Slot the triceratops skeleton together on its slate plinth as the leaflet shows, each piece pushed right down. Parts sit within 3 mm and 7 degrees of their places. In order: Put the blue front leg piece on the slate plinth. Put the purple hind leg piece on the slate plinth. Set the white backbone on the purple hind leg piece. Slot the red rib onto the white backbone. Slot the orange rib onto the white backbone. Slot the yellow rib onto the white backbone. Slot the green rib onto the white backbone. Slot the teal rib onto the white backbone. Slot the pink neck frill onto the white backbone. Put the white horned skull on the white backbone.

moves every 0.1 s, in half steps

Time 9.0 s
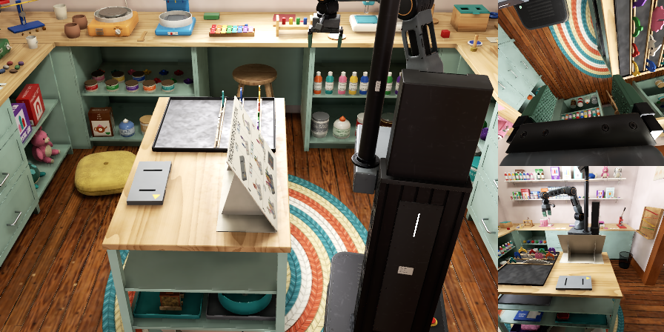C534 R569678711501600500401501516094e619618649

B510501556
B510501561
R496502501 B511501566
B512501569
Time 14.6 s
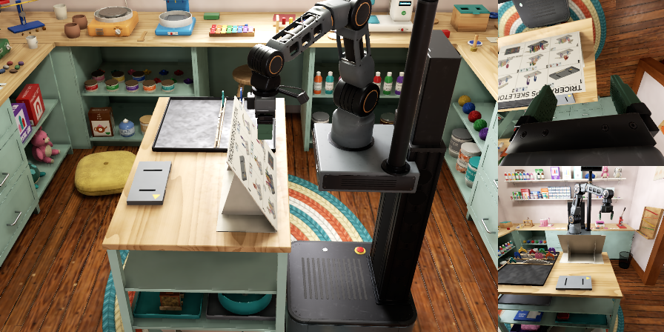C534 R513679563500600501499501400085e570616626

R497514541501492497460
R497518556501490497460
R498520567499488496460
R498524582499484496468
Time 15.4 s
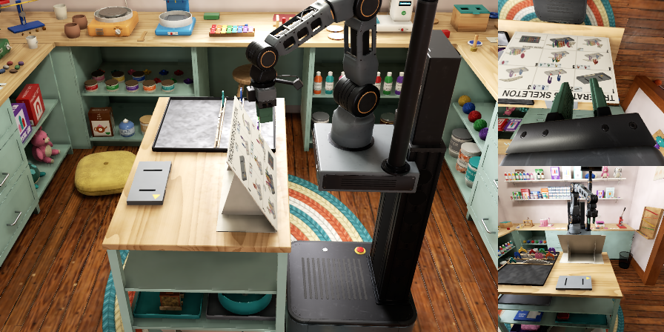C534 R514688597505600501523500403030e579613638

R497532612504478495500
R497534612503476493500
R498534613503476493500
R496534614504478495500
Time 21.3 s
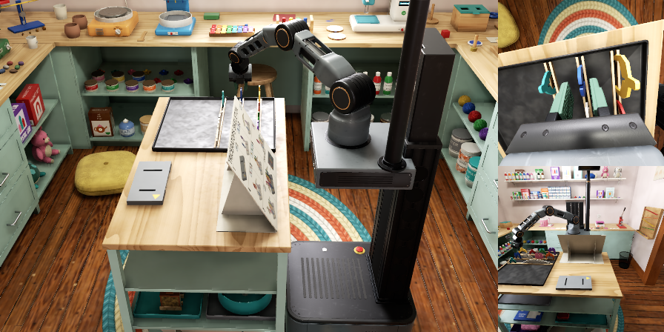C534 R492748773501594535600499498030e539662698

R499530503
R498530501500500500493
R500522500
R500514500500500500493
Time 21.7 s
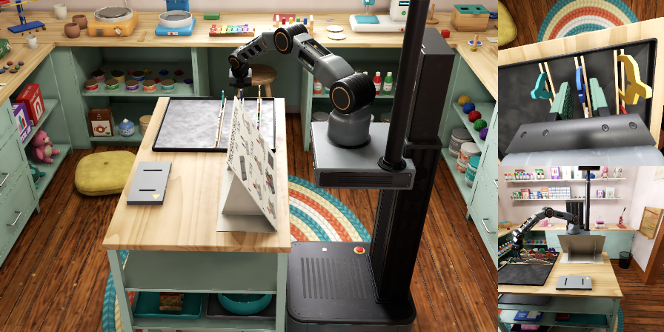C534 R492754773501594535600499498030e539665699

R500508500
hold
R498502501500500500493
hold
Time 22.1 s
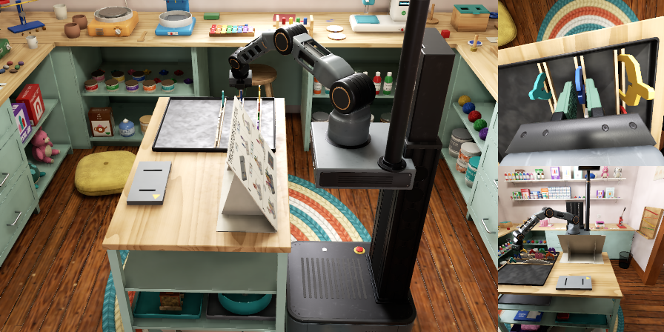C534 R492754773501594535600499498019e539666699

R500502500500500500494
R500504500
R500502500500500500497
hold
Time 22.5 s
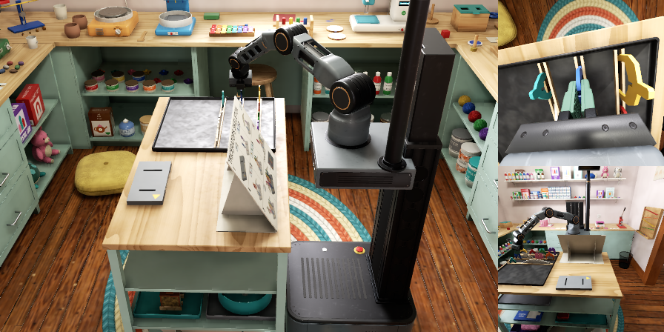C534 R492754773501594535600499498006e539666699

R498502501500500500497
hold
hold
R500500500
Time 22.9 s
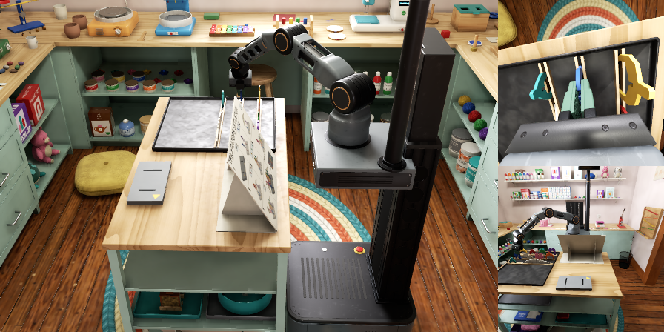C534 R492754773501594535600499498006e538666699

R500494500
R500484500
R500476500
R500464500
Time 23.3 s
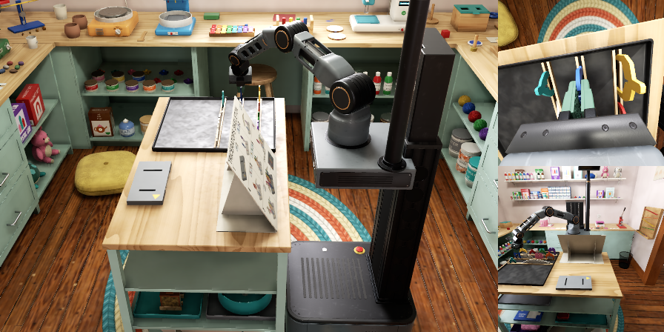C534 R492750773501594535600500498006e539663699

R498454497
R495450489500498500500
R489450481500494500500
R483452468499490498500
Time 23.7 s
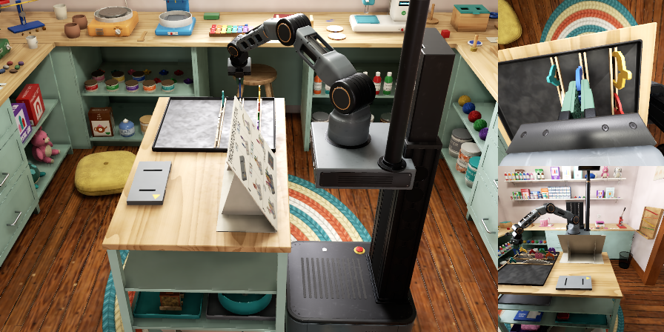C534 R491740771500594535600500500006e540656696

R478456457499488498500
R471464444500484500500
R467474435500480500500
R459486424500478500500
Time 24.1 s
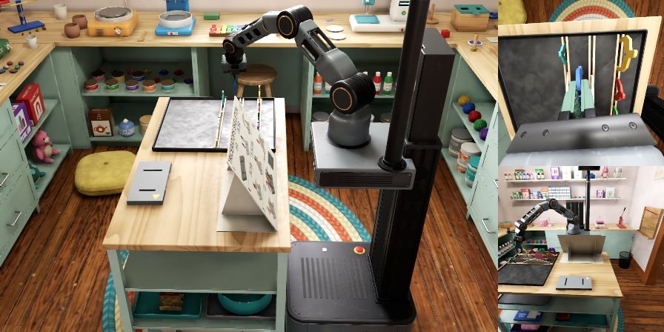C534 R484731757496593535599499514006e540647688

R455498414500476500500
R454506408500472500500
R451510405498472501500
R449510401498472501500
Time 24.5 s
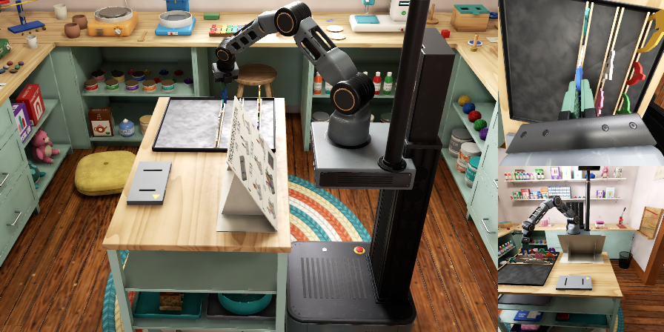C534 R474732737488593534594500534006e538641679

R449510401500472500500
R450510403500472500500
R449512401499470498500
R450512403499470498500
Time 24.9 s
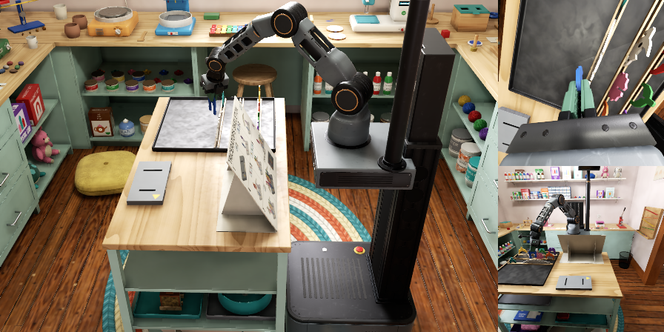C534 R463733716482594531585499553006e534639670

R449510401498472501500
R450510403498472501500
R452510402500472500500
R450510403500472500500
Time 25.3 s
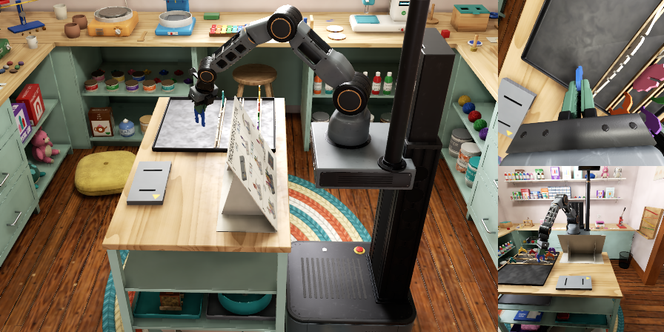C534 R453735694476593526572499569006e531639662

R450510403498472501500
R452512402498472501500
R452510402498470501500
R449510401500470500500
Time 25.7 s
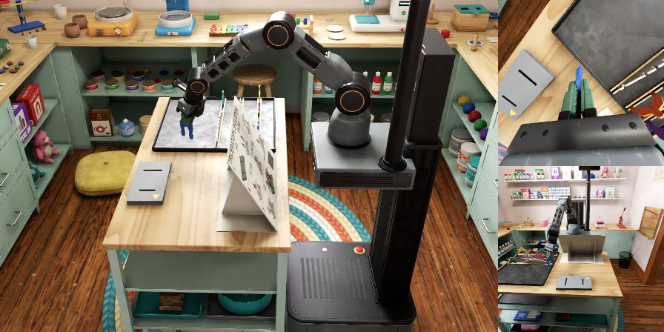C534 R442736673471593520555499583006e526641653

R449512401500472500500
R449512404498472501500
R450512406498472501500
R449512409498472501500
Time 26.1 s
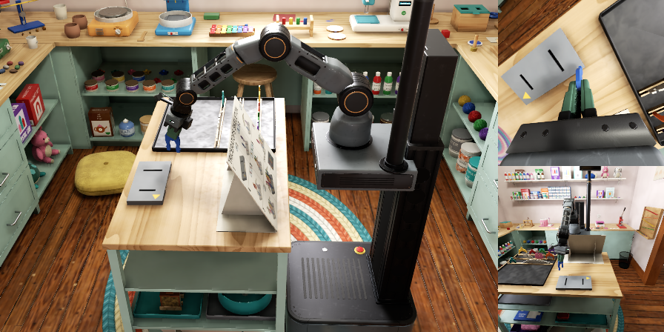C534 R432738651467593514537499593006e521647645

R446514411499472498500
R444516412499472498500
R445518417497472499500
R451516425497474499500
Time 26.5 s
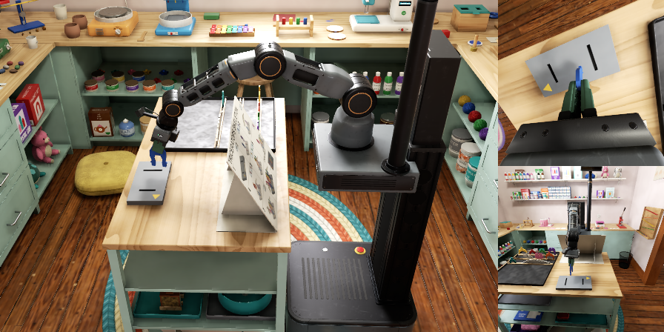C534 R422740631465594506517500599006e515659638

R457514427498478501500
R465512435499482503500
R469514444500484500500
R473514460500488500500
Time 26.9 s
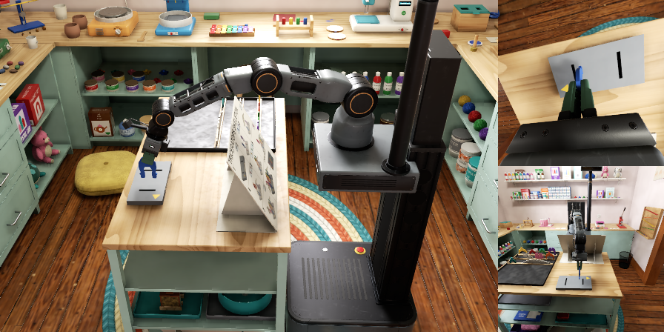C534 R416742617465594502503499600006e511670632

R478514471500490500500
R485512481
R489510491498498501500
R491510497
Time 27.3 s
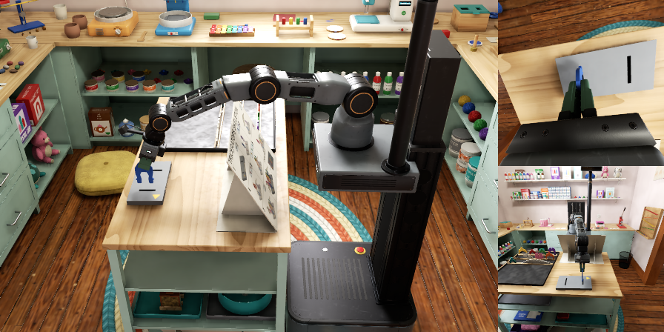C534 R414744614464593500500500600006e510676630

R493508500
hold
hold
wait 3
R489506502
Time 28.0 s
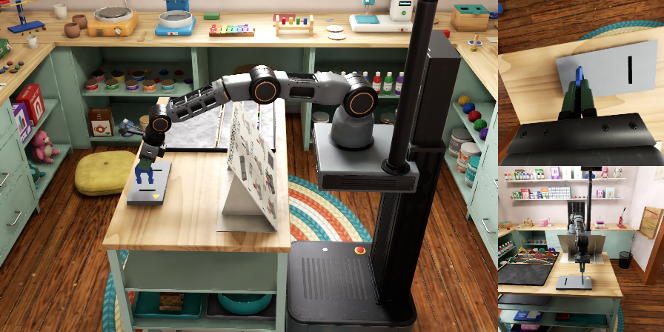C534 R414744613464593500500500600006e510676630

R488508504
hold
hold
R491502501
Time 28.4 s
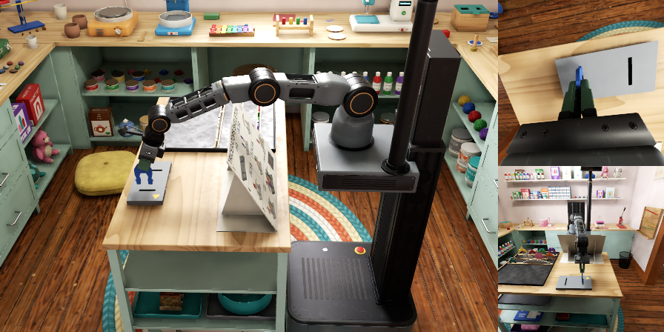C534 R413745614464593500500500600006e510678630

hold
hold
R496508501
R497512499
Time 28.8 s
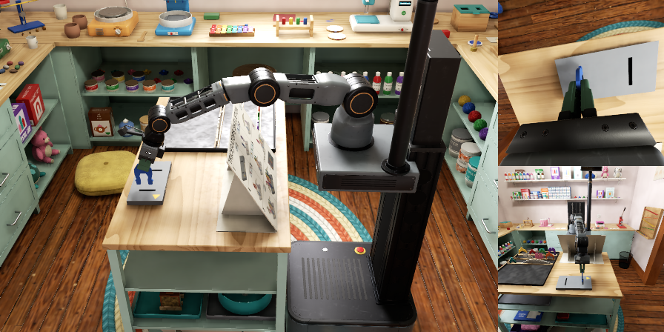C534 R413745614464593500500500600006e510678630

R499514498501498497500
R499516498
R498516497
R496514498
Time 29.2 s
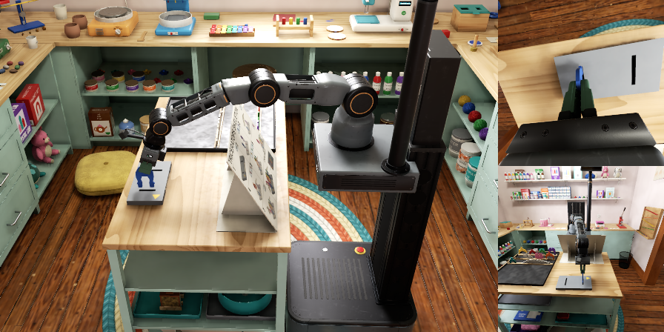C534 R414748613465594500499500600006e510678630

R496508501
hold
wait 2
R494506502
R494510502500502500500
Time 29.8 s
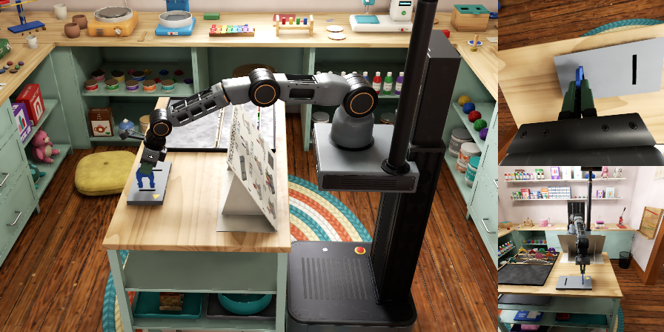C534 R415748613465594500499500600006e510678630

R494512502
R494512499
hold
hold
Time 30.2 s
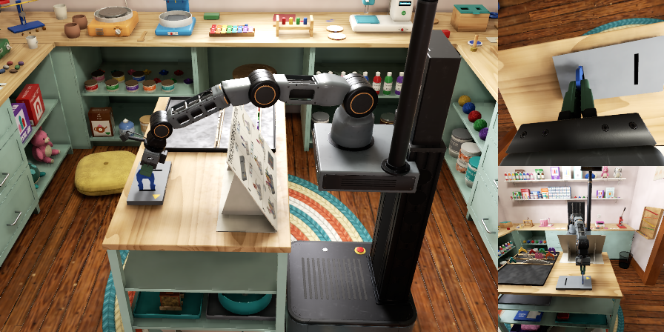C534 R415750613465594500500500600006e510679630

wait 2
R494506502
R494510502
R494512502
R493514500
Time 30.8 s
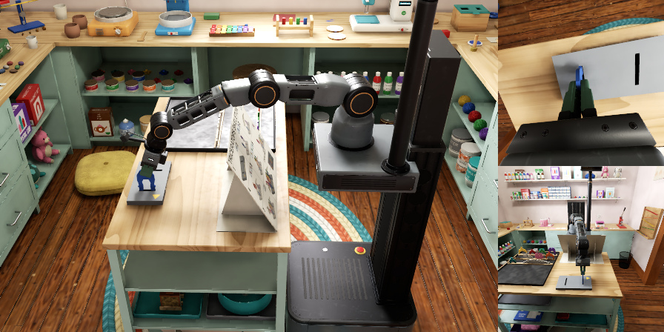C534 R415751613465594500500500600006e510679630

R493516500
R494518502
R494518502
R494516502
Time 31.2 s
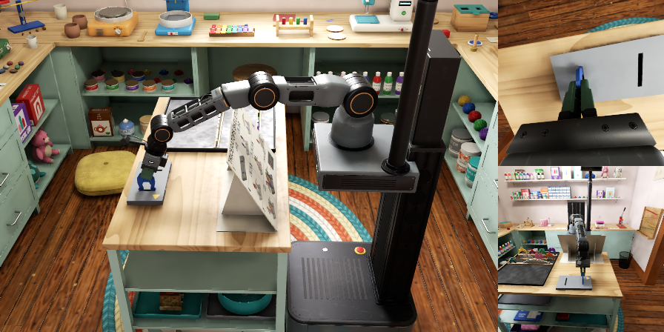C534 R415754613465594500500500600006e509681630

R493514500
R493514500
hold
R494516502
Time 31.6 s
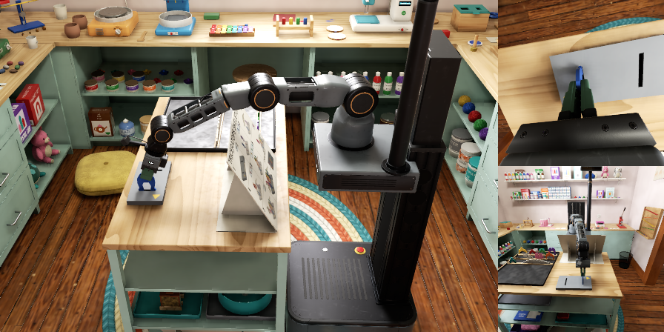C534 R415754613465594500500499600006e509682629

hold
hold
R492512503499500498510
R494510502500500500507
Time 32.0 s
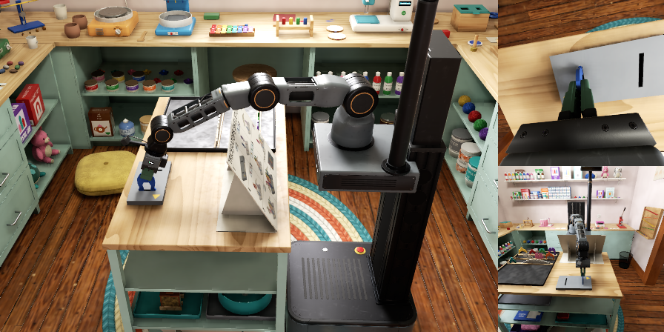C534 R415754613465593500500500600006e509682630

R493510500500500500500
hold
hold
hold
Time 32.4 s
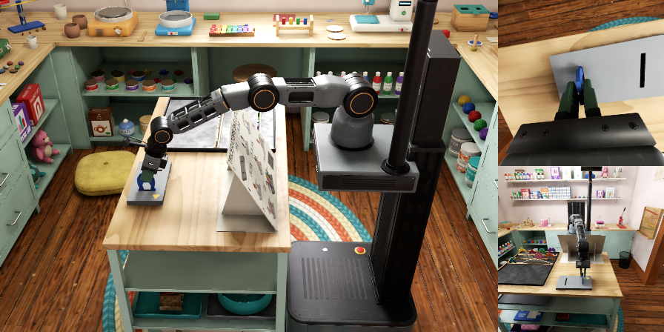C534 R415755613465594500499500600013e509682630

hold
R492500503
R492494503
R494486502
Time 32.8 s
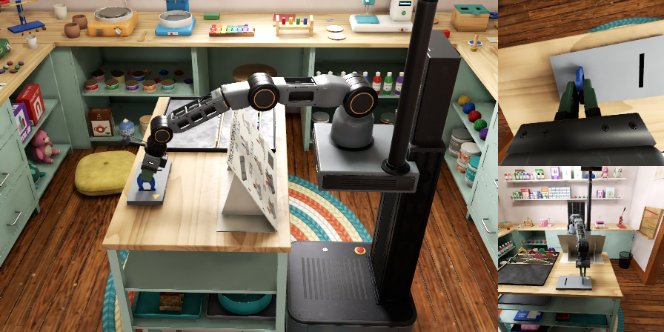C534 R415754613464593500499500600013e509681630

R497480502
R497474507501502497500
R500470514501506497500
R507470524499510496500
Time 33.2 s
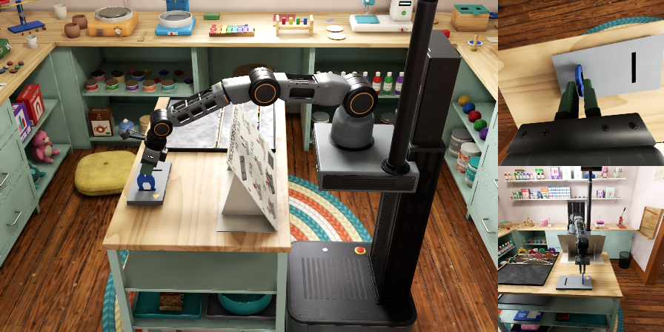C534 R416748614465594501501500600013e510676630

R514470531499512496517
R522472543500516493500
R527474554499520491500
R534480564498524489500
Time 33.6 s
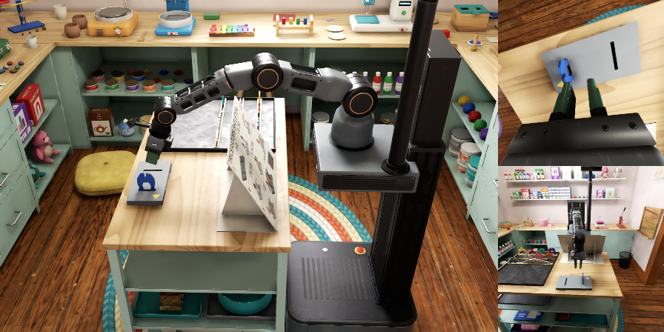C534 R421741622470595504513500599028e512665634

R541488574498528487500
R547496582497532485500
R550500587495534486500
R551500589495534486500
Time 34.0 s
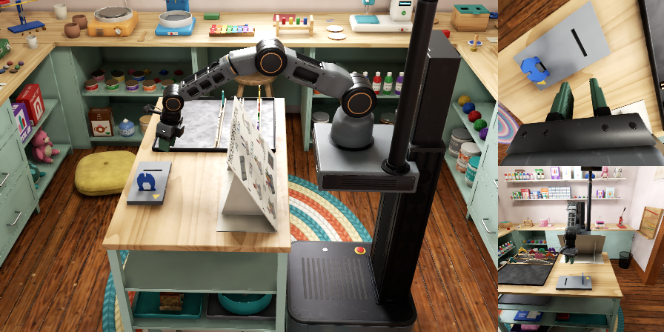C534 R432739639480598507535500594030e516656641

R552500590494534485500
R553502587493534486500
R553502587493536486500
R553500587491536487500
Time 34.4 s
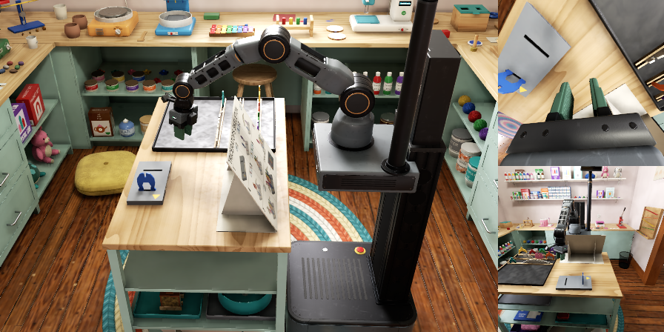C534 R444738657491599506558500582030e520650650

R551500589491534487500
R553502585489534488500
R554502579490534490500
R560502573490536490500
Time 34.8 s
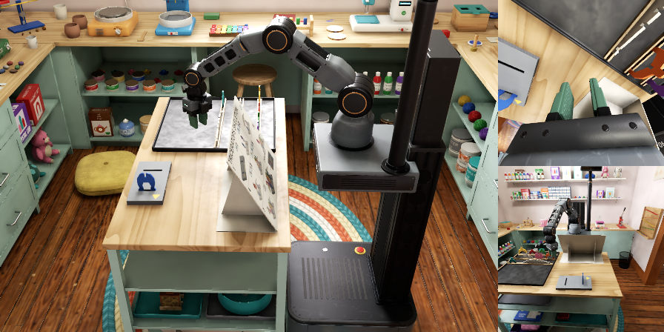C534 R457737675500600500577500564030e524646660

R565500567489536491500
R570500556487534492500
R576500550487534492500
R580500539487534492500
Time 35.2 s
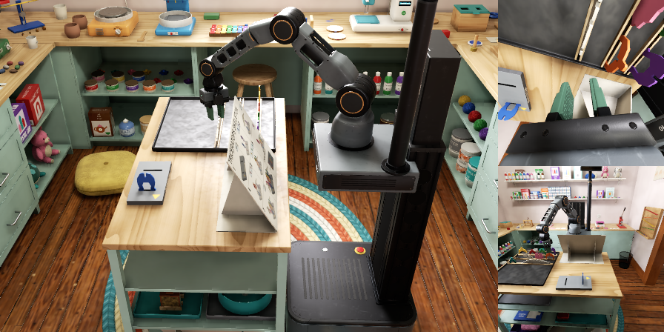C534 R472737687505599490591500542030e531641667

R585500531487534495500
R588502522487534495500
R589504516487532495500
R578506512488528496500
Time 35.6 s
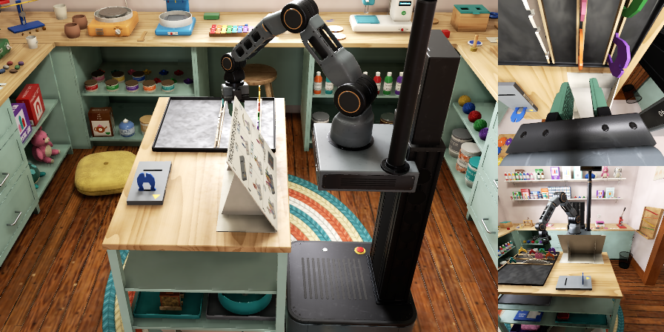C534 R492737692504598479598500518030e541634671

R567508510489524498500
R556508507492520498500
R545508508494516499500
R532510507494512499500
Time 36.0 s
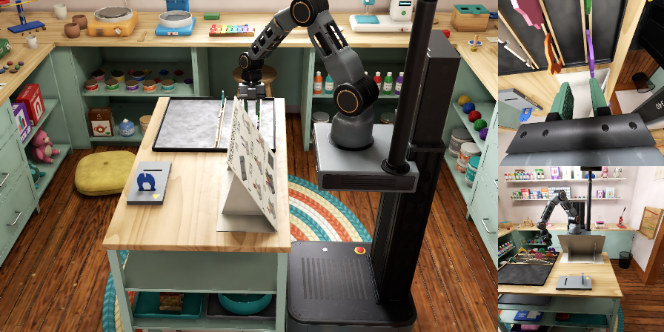C534 R505737693501596472600500502030e548630674

R520512508494508499500
R508512509
R502510506499502498500
hold
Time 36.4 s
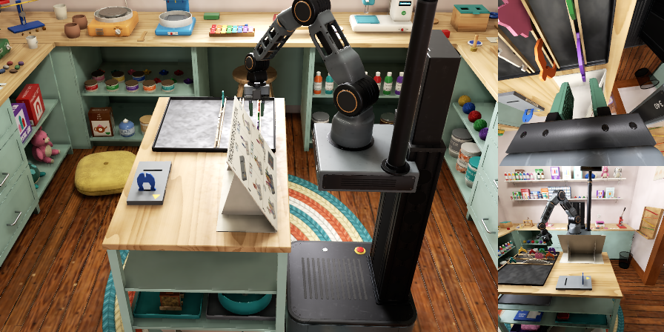C534 R509739693500595470600500498030e549630675

hold
hold
hold
hold
R499504506
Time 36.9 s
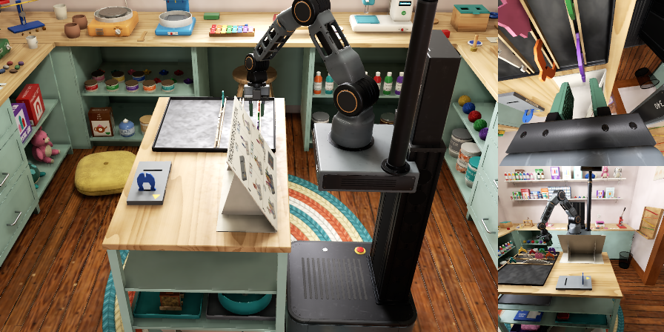C534 R509739693500595470600499498030e548630675

hold
hold
R497502502
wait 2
R497508502
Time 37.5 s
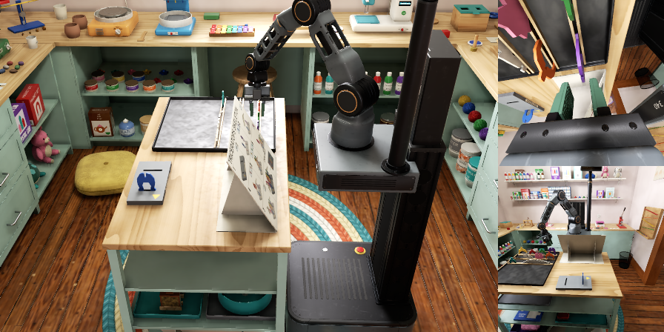C534 R509739694500595470600499498030e549630675

R498514501
R500522500
R499528498
R499534498500502500500
